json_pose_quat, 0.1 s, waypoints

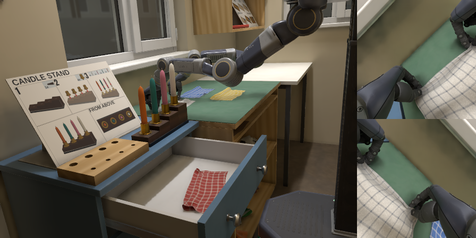R 713 -81 776, -2 0 -100, 99 10 -2, 0, tips 15 38 125, 28 50 125, 7 51 127, -10 40 61, -21 40 55. L 727 119 777, -1 0 -100, -98 21 1, 0, tips 15 -41 125, 22 -53 126, 6 -51 126, -10 -40 59, -21 -40 53. Base. Camera 22 1285 1121, 43 -86 -29, -90 -43 -8
{"right": {"position": [0.713, -0.081, 0.776], "rotation": [0.005, -0.670, -0.742, 0.007], "gripper": 0.000, "thumb": [0.015, 0.038, 0.125], "index": [0.028, 0.050, 0.125], "middle": [0.007, 0.051, 0.127], "ring": [-0.010, 0.040, 0.061], "little": [-0.021, 0.040, 0.055]}, "left": {"position": [0.727, 0.119, 0.777], "rotation": [0.006, 0.627, -0.779, -0.003], "gripper": 0.000, "thumb": [0.015, -0.041, 0.125], "index": [0.022, -0.053, 0.126], "middle": [0.006, -0.051, 0.126], "ring": [-0.010, -0.040, 0.059], "little": [-0.021, -0.040, 0.053]}, "base": [0.000, 0.000, 0.000]}

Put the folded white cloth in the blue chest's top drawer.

{"right": {"position": [0.711, -0.083, 0.773], "rotation": [0.008, -0.671, -0.742, 0.011], "thumb": [0.019, 0.072, 0.109], "index": [0.019, 0.036, 0.119], "middle": [0.004, 0.032, 0.116]}, "left": {"position": [0.726, 0.122, 0.773], "rotation": [0.007, 0.627, -0.779, -0.011], "thumb": [0.019, -0.074, 0.108], "index": [0.019, -0.034, 0.118], "middle": [0.004, -0.035, 0.116], "ring": [-0.010, -0.041, 0.058]}, "base": [0.000, -0.001, 0.000]}
